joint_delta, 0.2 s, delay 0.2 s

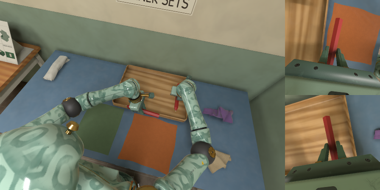R joints 69 41 -51 78 82 -94 54, 658 -327 126, 41 0 -91, 1 -100 0, 24. L joints 73 -7 -62 70 96 -106 6, 496 -142 129, -1 -36 -93, -100 7 -1, 24. Torso joints 286. Base. Camera 134 -189 874, 53 8 -85, 24 -97 5

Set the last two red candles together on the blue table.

R499501501498501502497496 L501497500496499500499496 B499595501
